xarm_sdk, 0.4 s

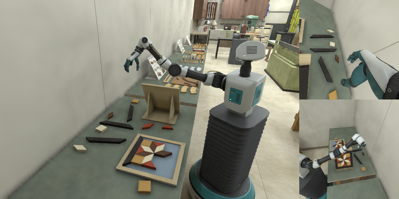R 516 -636 357, 1 -1 -100, 100 -10 1, 67, tips 15 6 125, 23 88 126, 6 88 125, -10 40 66, -22 39 59. Base. Camera 1242 491 745, -56 -70 -43, -79 62 1
arm.set_servo_cartesian([516.2, -636.1, 357.4, 179.6, 0.5, 84.3])
arm.set_gripper_position(592)
arm.move_thumb(15.3, 5.8, 124.5)
arm.move_index(23.4, 87.7, 125.7)
arm.move_middle(6.1, 87.6, 125.3)
arm.move_ring(-9.7, 40.1, 65.7)
arm.move_little(-21.6, 39.4, 59.5)
base.move(0.0, 0.0, 0.0)

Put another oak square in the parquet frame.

arm.set_servo_cartesian([516.9, -635.5, 357.5, 179.6, 0.6, 84.4])
arm.set_gripper_position(593)
arm.move_thumb(15.3, 6.1, 124.5)
arm.move_index(23.9, 88.5, 125.7)
arm.move_middle(6.1, 88.0, 125.6)
arm.move_ring(-9.7, 40.0, 65.4)
arm.move_little(-21.2, 39.4, 58.9)
base.move(15.6, -19.5, -7.1)
